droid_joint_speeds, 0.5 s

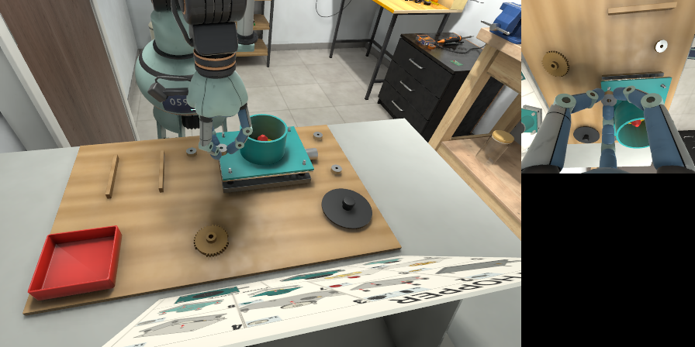R joints -11 25 94 -2 53 -137, 500 99 121, 1 0 -100, -86 51 -1, 17, tips 0 -15 146, 15 8 146, -15 9 146. Torso joints 273. Base. Camera 916 94 470, -69 14 -71, 15 99 5

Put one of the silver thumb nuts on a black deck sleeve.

[-0.05, 0.02, 0.02, -0.02, -0.05, -0.05, 0.98, 0.000, 0.000, 0.000, 0.000, 0.000, 0.000, 0.000, 0.000, 0.000, 0.000, 0.000, 0.000, 0.000]
